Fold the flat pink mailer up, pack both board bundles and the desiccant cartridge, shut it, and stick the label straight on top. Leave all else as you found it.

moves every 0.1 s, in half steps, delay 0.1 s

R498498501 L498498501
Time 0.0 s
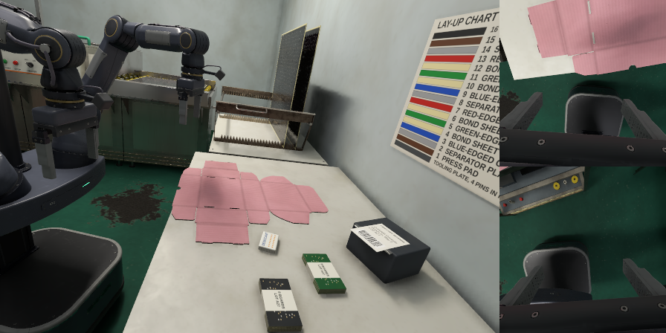C522 R415566382500600500484500401110e339489372 L460553464500600500484500401110e391495502

R498494501 L498494501
R498480501e502482499 L498480501e502482499
R498462501e502464499 L498462501e502464499
R498450501e500454500 L498450501e500454500
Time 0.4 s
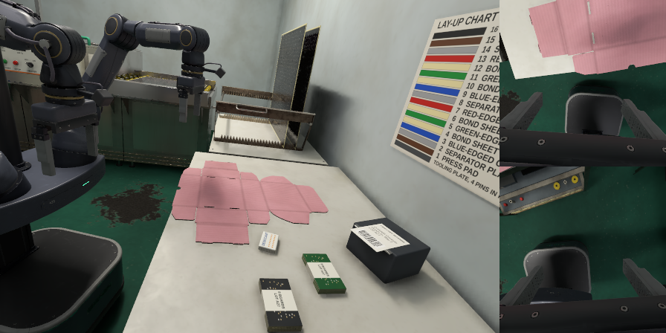C522 R415563382500600500484500401110e339488371 L460550464500600500484500401110e391494502

R498448501e501456502 L498448501e501458497
R498452501e501458502 L498452501e501460497
R498462501e502460499 L498462501e502460499
R498478501e506464498 L498476501e501464502
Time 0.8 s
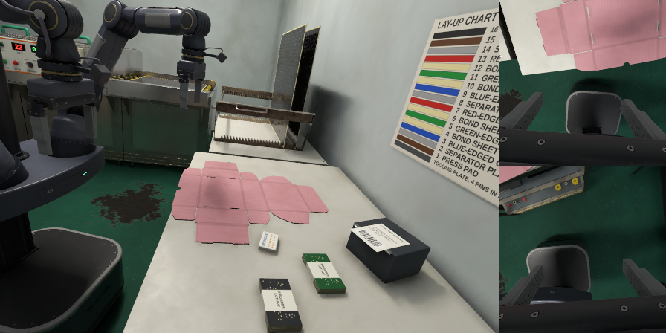C522 R415553382500600500484500401110e339478372 L460539464500600500484500401110e391484502

R498494501
hold
hold
hold
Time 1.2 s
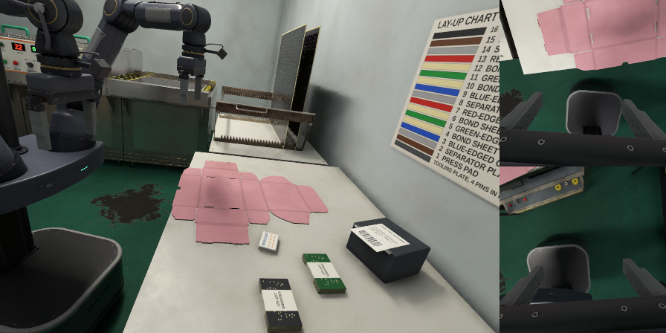C522 R415551382500600500484500401110e339474371 L460537464500600500484500401110e392480502

L498498501
L498500501
L502506499502500499500
L506514498504502501500e518510498
L513524496507504502500e530520501
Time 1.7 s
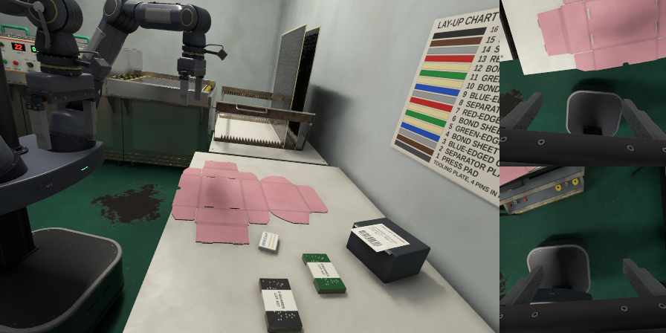C522 R415551382500600500484500401110e339474371 L460538464500600501484501401110e392480502

L519536494507504502500e539526503
L523546493507504502500e545532505
L525550494507504502500e551538509
L530554495504504501500e557548514
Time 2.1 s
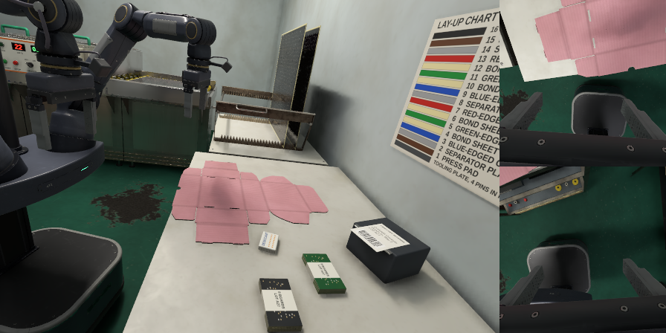C522 R415551382500600500484500401110e339474371 L465547463498600506480506402110e400485503

L532554494502504499500e557554520
L533550498e554556525
L534548500496500499500e551558528
L533544504493496498500e546560532
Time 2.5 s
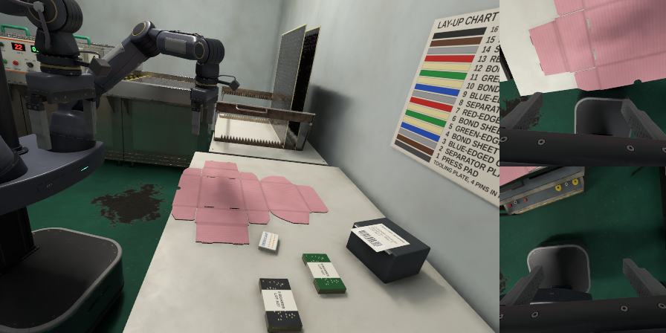C522 R415551382500600500484500401110e339474371 L472558462498600508478507403110e412496507

L530534508493494498500e537556530
L526528509493494498500e529550527
L522522510493496498500e522542524
L515514508493496498500e514530519
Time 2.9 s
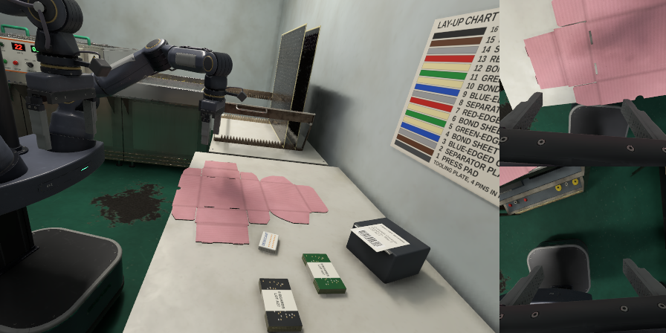C522 R415551382500600500484500401110e339474371 L479566463499600502482502402110e420508513

L508506506e507518510
hold
hold
hold
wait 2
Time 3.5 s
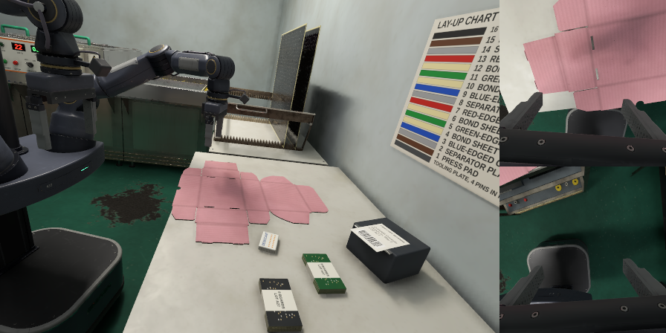C522 R415551382500600500484500401110e339474371 L480568464500600500483500401110e422512516

hold
L496498501
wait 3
R501498502
R507498502498498501500
R520498502494496500500
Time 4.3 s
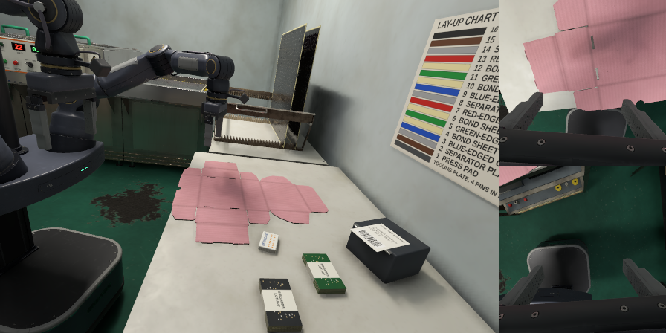C522 R415551382500600500484500401110e339474371 L480567464500600500483500401110e422512516

R535498506490494501500
R549500510488492502500e561508500
R561502515486490502500e574516496
R572506517487490500500e586522494
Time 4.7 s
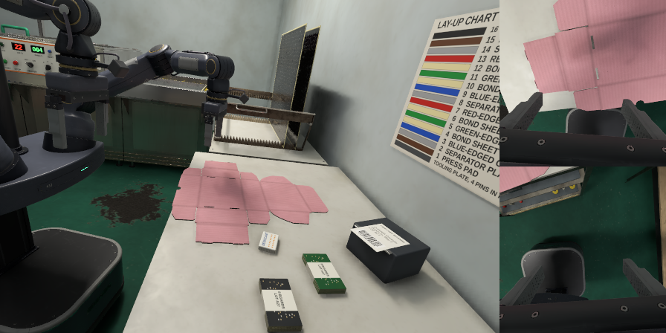C522 R422551383499600494488494401110e348475372 L480567464500600500483500401110e422512516

R581510523489490499500e592532492
R586516526493490498500e596542487
R588522527e599554482
R585526524501498497500e594562479
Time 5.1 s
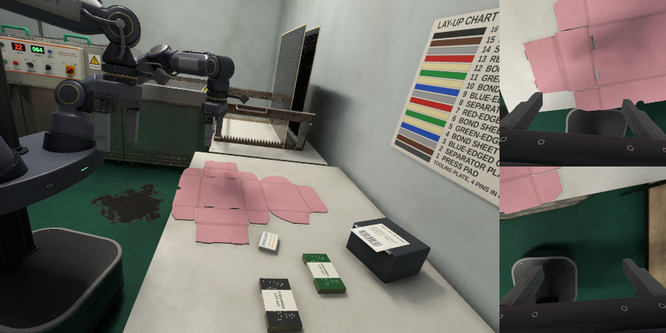C522 R440553388499599486496486401110e367481370 L480568464500600500483500401110e421512516

R579530517507502496500e585570476
R573532511510506497500e577576472
R562532504512510498500e565576473
R551530497512512498500e551570476
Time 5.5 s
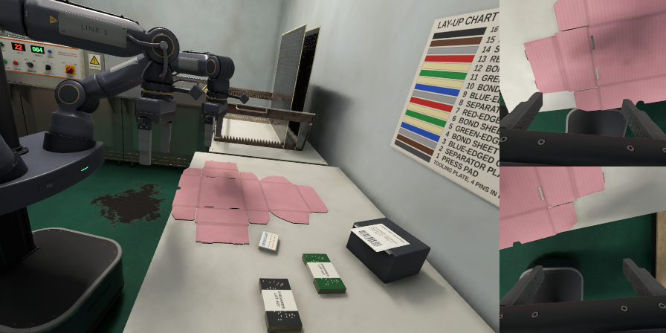C522 R457560392500599490494490401110e386496365 L480568464500600500483500401110e421512516

R541530491512512498500e541564477
R531524490510510499500e530552482
R519518492506508500500e522538489
R510508497504504499500e511520495
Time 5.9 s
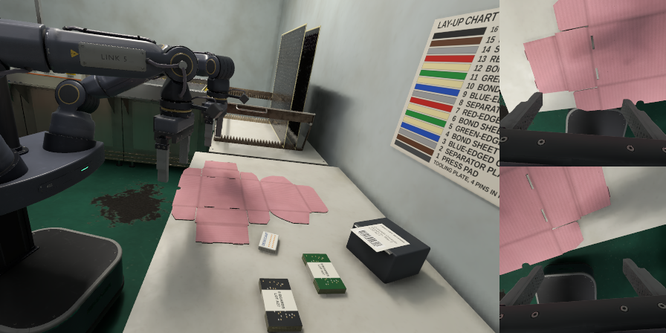C522 R467566391500600498486498401110e395509361 L480567464500600500483500401110e421512516

R502502499502502499500
hold
hold
hold
hold
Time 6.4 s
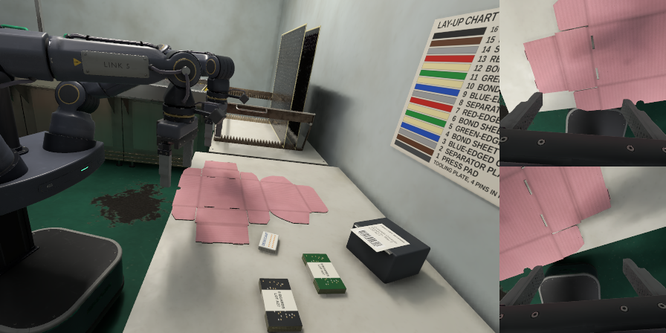C522 R468568390500600500484500401110e396512360 L480567464500600500483500401110e421511516

R496498501
hold
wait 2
B503498503
B512492510
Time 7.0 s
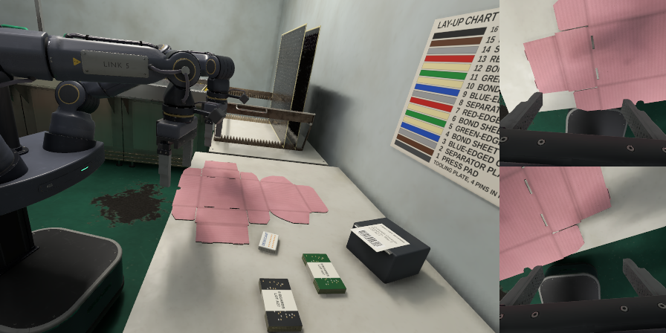C522 R468567390500600500484500401110e396511360 L480567464500600500483500401110e421512516

B524484521
B534476530
R499500498 B542471537
L497496499 B548468542
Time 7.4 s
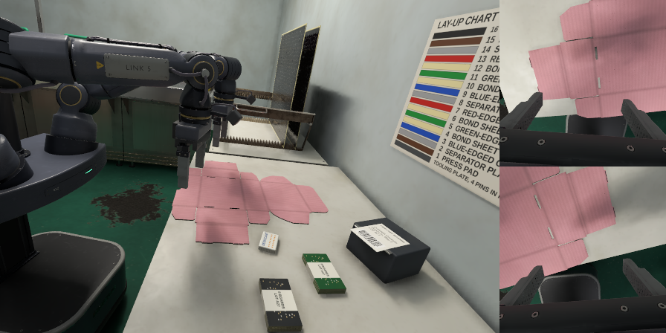C522 R479568391500600500489500401110e409512356 L487568465499600500489500401110e426512513

B552466545
B551466544
B548469541
B540474535
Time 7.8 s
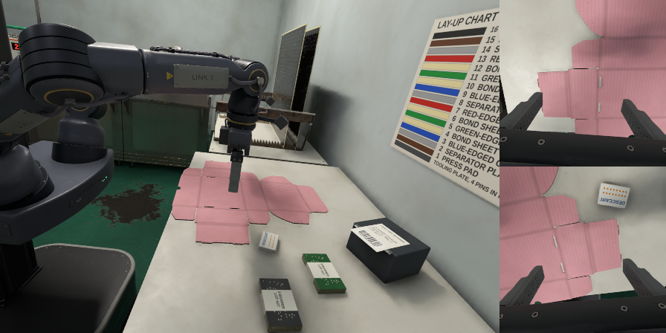C522 R505567394500600500502500400110e439511351 L503567469499600500502500400110e436512509

B531479528
B519486518
B508494507
hold
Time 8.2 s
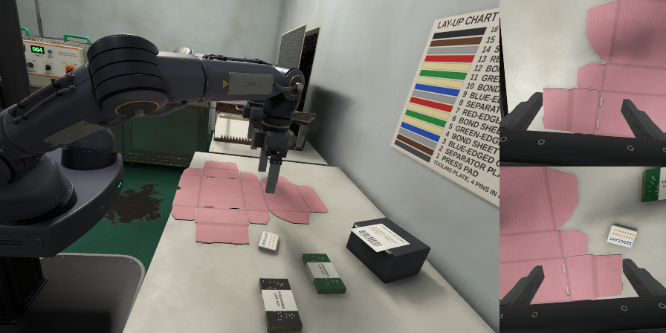C522 R522568398500600500510500401110e460511349 L514567472499600500510500401110e443511507

hold
hold
hold
hold
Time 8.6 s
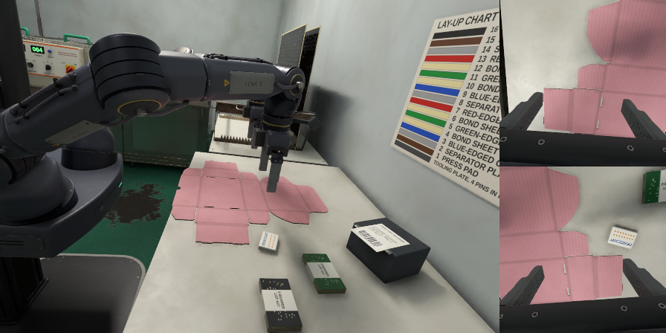C522 R521567398500600500511500401110e460511349 L513567472500600500511500401110e443511506

hold
R497520497500500500460 L496520501500500500460
R498540494500500500460 L497540503500500500460
R498550494500500500460 L497550505500500500460
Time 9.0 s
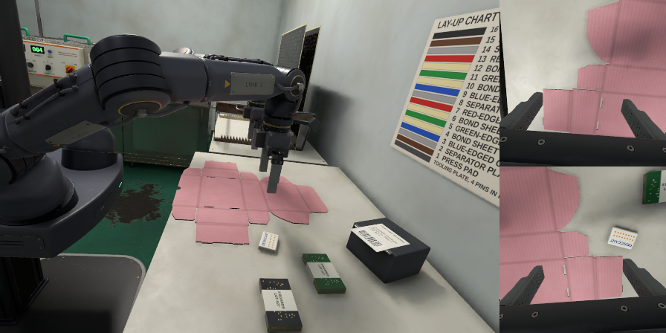C522 R522569398500600500511500401110e460512349 L514569472500600500510500401110e443512507

R496548495 L497548503499500498460
R496548495500500500460 L495548504499500498460
R498548494500500500460 L497548503500500500460
R498550494500500500460e509526489 L497550505500500500460e509526510
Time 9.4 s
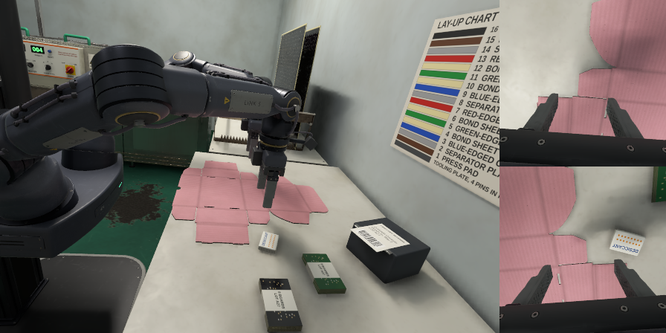C522 R521580397500600500511500401079e461515346 L513580473500600500510500401060e444515509

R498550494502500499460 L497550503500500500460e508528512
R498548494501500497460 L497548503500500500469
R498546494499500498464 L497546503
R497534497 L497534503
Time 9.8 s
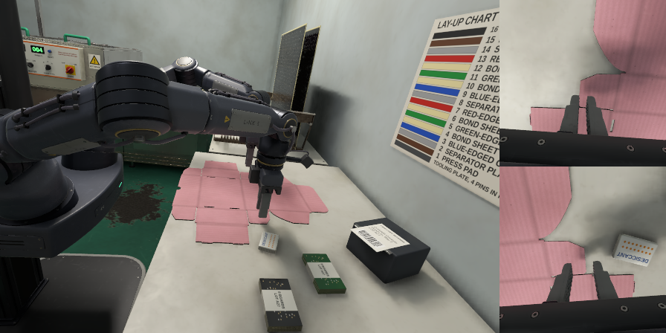C522 R521591395500600500511500401021e463519344 L513591474500600500511500401002e445520511

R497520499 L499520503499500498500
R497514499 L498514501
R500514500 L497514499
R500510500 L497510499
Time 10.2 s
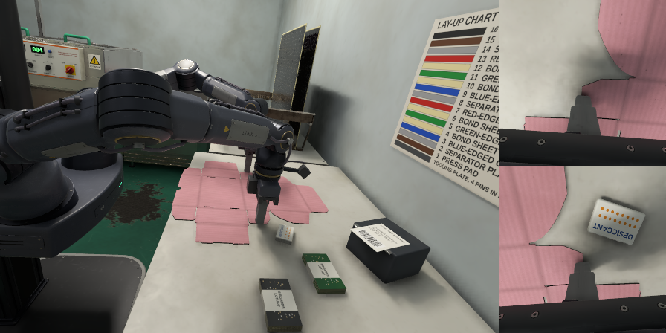C522 R521597395500600500511500401000e464521344 L513597475500600500510500401000e446522512

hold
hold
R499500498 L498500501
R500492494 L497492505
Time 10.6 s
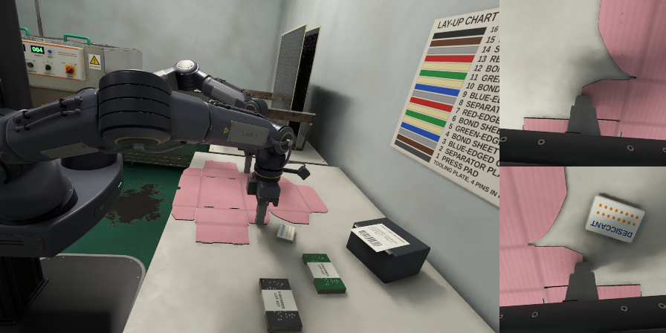C522 R521597395500600500511500401000e464522344 L513597475501600500511500401000e446522512

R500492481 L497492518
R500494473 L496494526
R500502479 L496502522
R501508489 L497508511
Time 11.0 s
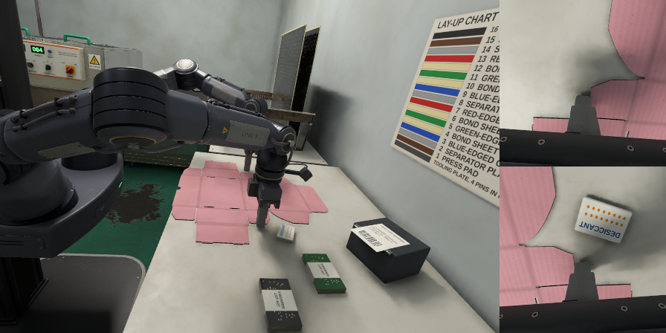C522 R522596391500600500511500401000e463521342 L512596478500600500511500401000e444521514

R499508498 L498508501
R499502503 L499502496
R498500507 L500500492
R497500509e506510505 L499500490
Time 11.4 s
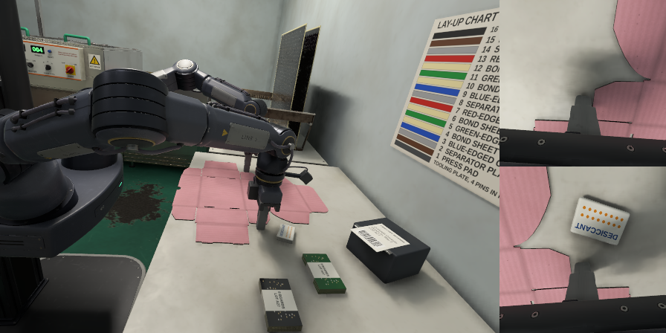C522 R522598391500600500511500401000e463521341 L512598479500600500510500401000e444522514

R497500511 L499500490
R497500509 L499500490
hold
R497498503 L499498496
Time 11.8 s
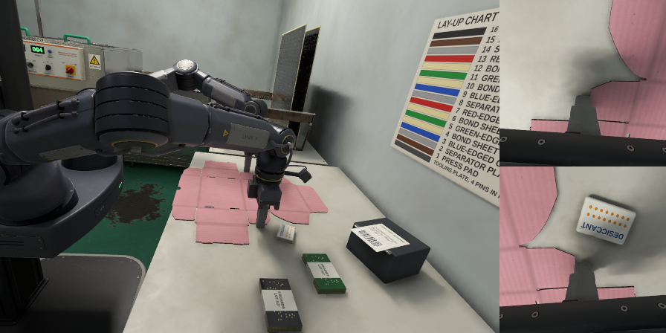C522 R522598392501600500511500401000e463522342 L513598477500600500511500401000e445522513

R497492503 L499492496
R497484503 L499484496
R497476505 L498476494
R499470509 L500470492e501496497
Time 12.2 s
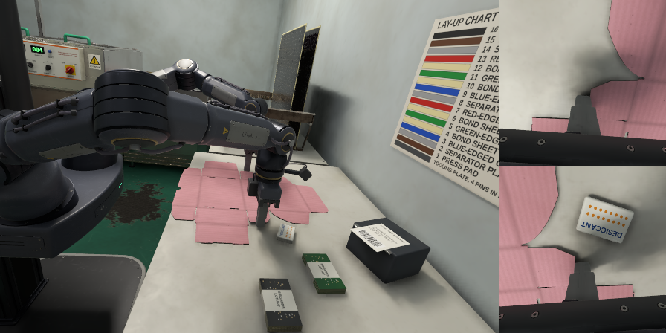C522 R522596392500600500511499401000e463521342 L513596477500600500511500401000e445521513

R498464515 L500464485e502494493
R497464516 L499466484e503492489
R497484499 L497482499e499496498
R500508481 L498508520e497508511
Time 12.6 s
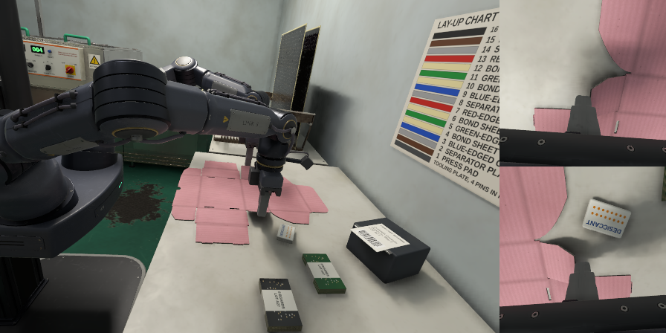C522 R521589394501600500511500401000e462519344 L513589475500600500511500401000e444519512

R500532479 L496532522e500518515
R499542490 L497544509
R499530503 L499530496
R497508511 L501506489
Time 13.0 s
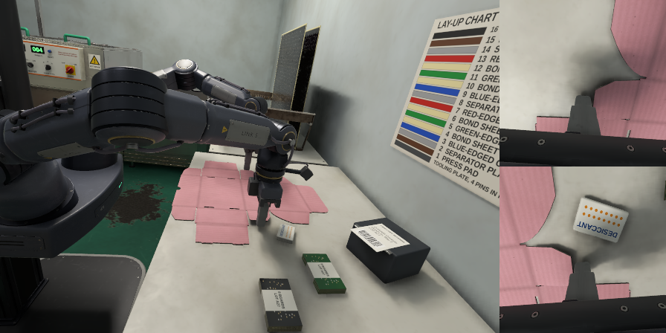C522 R522596391500600500511500401000e463521341 L512597478500600500510500401000e444521514

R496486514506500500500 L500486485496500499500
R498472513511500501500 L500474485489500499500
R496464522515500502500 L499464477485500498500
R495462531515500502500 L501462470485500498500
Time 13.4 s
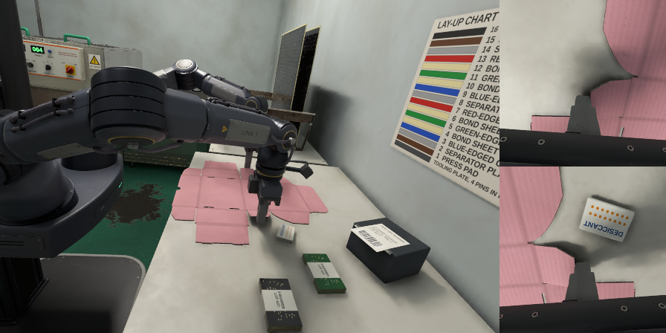C522 R522593393500600505511505401000e462521341 L513593476500600495511495401000e444521514

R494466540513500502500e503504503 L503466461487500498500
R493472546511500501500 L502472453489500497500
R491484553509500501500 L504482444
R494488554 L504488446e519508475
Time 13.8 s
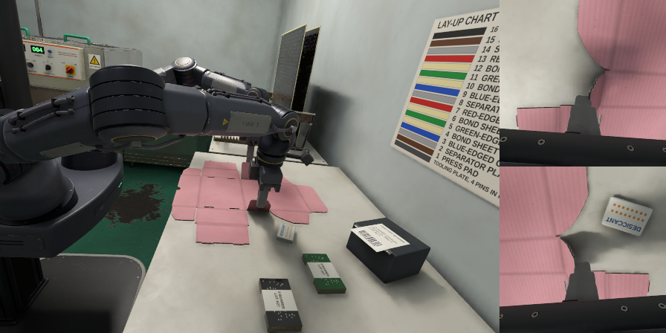C522 R521587401499599513510513401000e462520342 L513587468502599487511487401000e444520513

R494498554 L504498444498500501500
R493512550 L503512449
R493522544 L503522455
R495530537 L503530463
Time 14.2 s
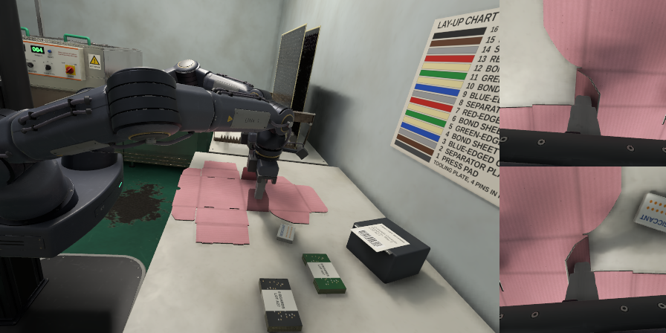C522 R519588412498599514510514402000e465520348 L515588457501599486511486402000e448521508

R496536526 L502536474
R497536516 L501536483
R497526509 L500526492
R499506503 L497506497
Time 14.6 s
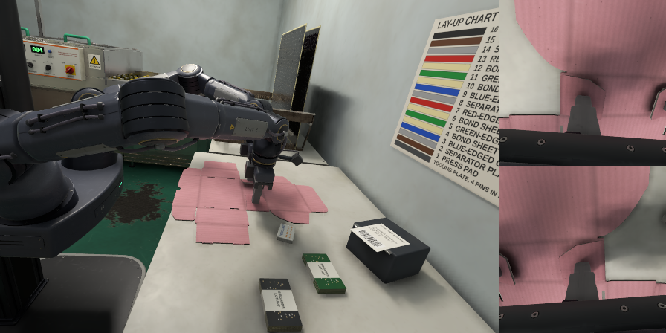C522 R519595418498599514510514402000e467524352 L515595452501599486511486402000e451524504

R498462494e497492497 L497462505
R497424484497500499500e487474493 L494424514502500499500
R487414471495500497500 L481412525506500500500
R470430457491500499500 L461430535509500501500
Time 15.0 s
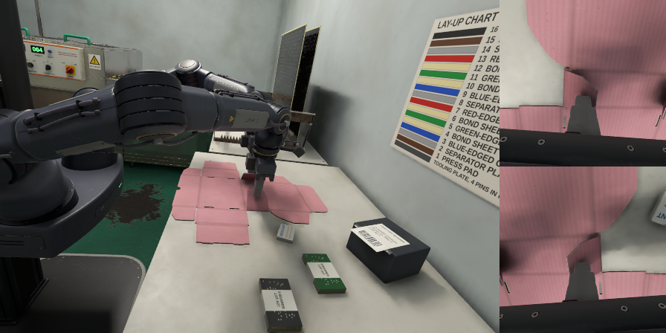C522 R519586416499599513510513401000e466521351 L515585454502599487511487401000e449521505

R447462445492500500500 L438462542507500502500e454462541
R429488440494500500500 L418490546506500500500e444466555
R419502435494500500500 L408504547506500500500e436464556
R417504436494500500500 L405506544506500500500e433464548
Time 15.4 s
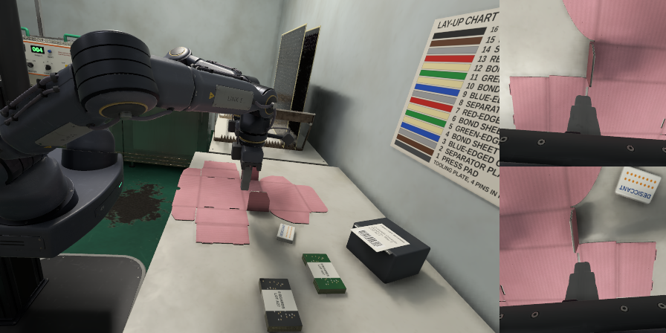C522 R507579404500600507511507401000e458511342 L500579463501600493511493401000e439511512

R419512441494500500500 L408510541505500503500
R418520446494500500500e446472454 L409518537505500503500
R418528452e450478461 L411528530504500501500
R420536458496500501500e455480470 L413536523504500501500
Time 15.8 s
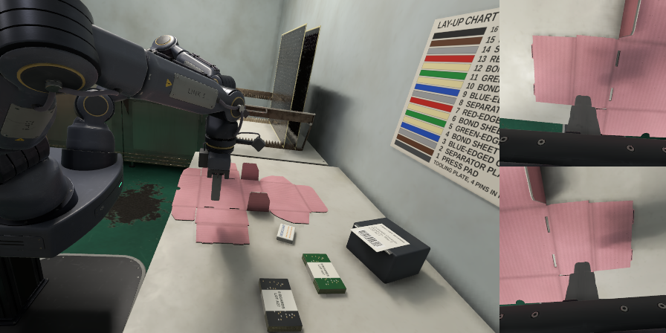C522 R489582391501600503511503401000e445503330 L481582471501600497511497401000e424503521

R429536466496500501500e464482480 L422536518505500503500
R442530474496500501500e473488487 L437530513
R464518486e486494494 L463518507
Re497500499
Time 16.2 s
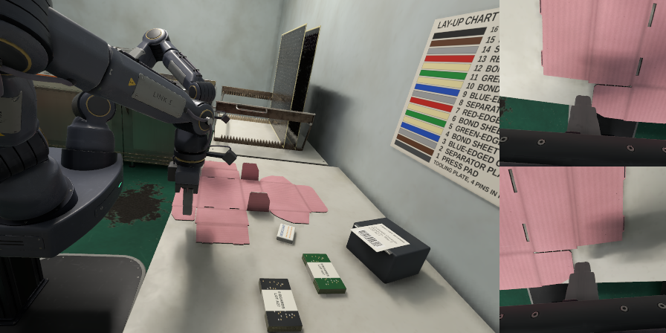C522 R475590385500600500510500401000e436499325 L466590475500600500511500401000e415499524

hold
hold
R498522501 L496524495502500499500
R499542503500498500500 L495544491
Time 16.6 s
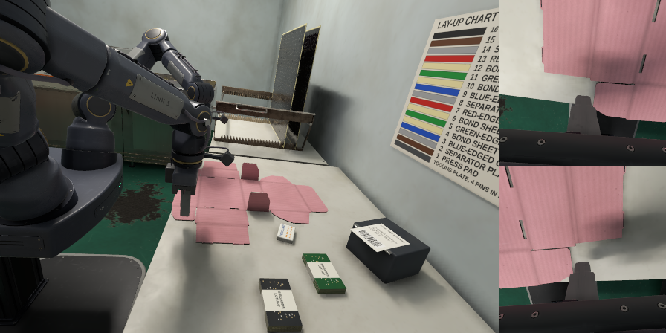C522 R475590385500600500510500401000e436499325 L465590475500600500511500401000e414499525

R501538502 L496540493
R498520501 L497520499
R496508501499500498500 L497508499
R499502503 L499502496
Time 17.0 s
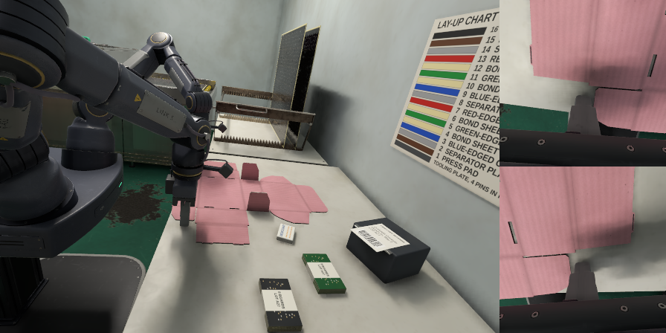C522 R475597385500600500511500401000e440502325 L465598474500600500511500401000e418502524

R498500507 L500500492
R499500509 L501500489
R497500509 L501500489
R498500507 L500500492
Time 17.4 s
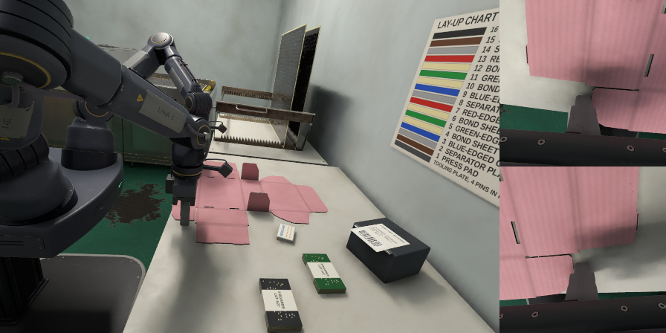C522 R475598386500600500511500401000e440502326 L465598472500600501511501401000e419502524

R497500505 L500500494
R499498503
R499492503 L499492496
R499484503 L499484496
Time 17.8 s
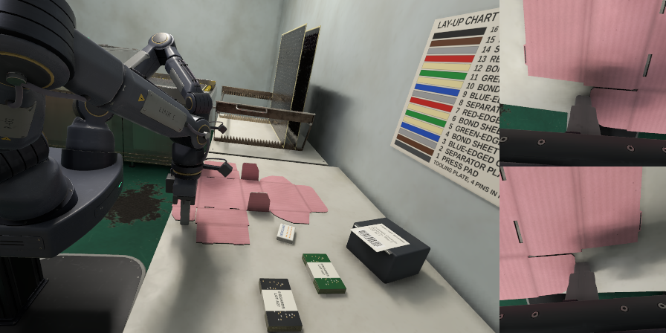C522 R475598387500600500511500401000e441502327 L465598472500600501511501401000e420502523

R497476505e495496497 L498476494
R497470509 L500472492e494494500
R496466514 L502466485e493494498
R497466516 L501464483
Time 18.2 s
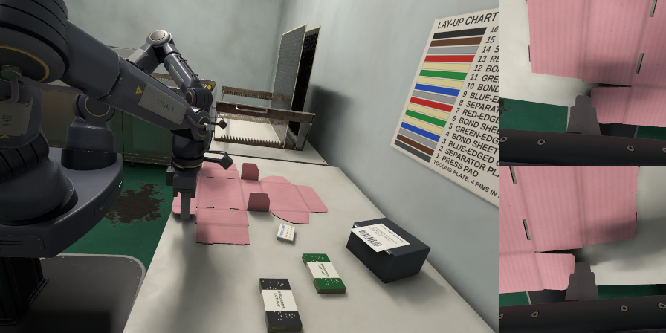C522 R475593388500600499511499401000e439500326 L465593471500600501511501401000e418500523

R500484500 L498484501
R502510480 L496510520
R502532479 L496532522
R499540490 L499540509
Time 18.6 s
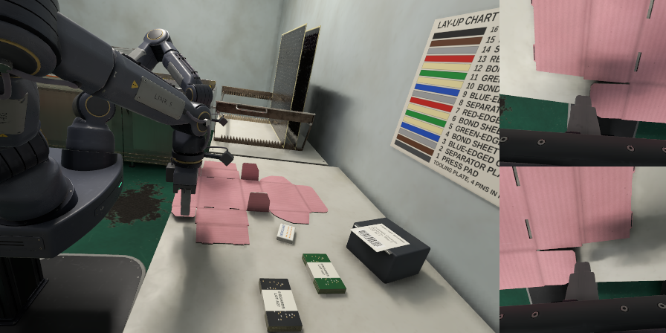C522 R475592386500600500511500401000e437499326 L465592472500600501511501401000e416499523

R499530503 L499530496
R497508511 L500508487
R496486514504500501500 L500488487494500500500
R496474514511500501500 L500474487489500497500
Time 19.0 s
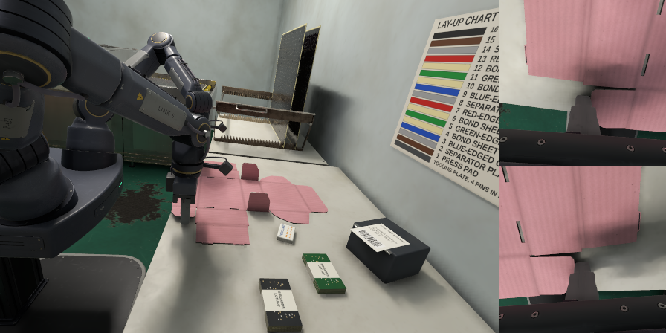C522 R475596387500600500511500401000e440502326 L465597471500600500511500401000e419502524

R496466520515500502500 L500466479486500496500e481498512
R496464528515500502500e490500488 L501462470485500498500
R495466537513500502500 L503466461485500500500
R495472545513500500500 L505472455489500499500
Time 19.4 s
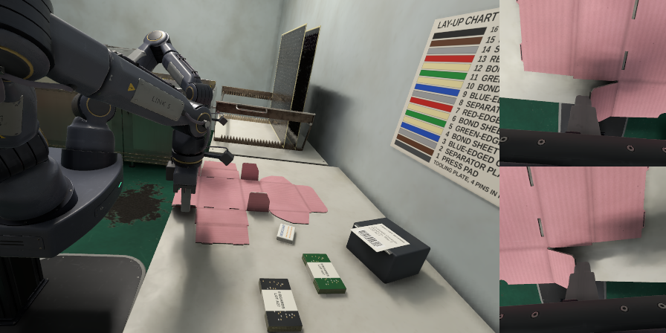C522 R474589391499600509511509401000e437500324 L465589468501600491511491401000e415501525

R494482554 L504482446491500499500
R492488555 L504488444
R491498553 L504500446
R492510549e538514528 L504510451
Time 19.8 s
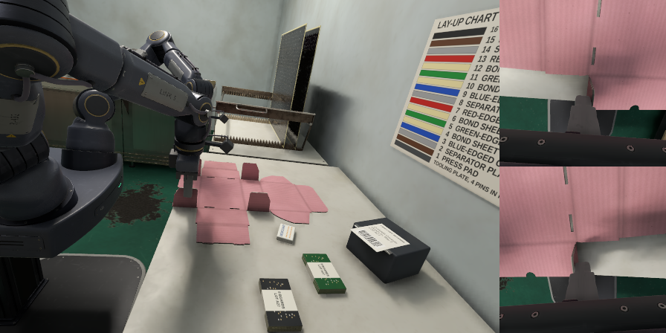C522 R473586402499599513511513402000e440500328 L467586457501599486511486402000e419500523

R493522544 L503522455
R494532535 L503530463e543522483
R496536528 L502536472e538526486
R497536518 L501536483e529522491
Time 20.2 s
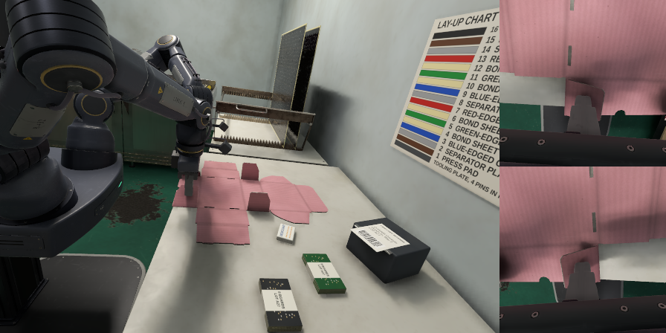C522 R472591411499599514511514402000e448503334 L468591448501599486511486402000e428503518

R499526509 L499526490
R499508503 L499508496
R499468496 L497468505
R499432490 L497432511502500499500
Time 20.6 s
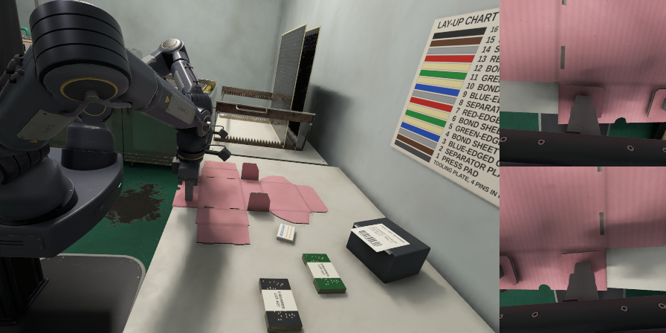C522 R472595412499599514511514402000e451505336 L468595446501599486511486402000e432506516

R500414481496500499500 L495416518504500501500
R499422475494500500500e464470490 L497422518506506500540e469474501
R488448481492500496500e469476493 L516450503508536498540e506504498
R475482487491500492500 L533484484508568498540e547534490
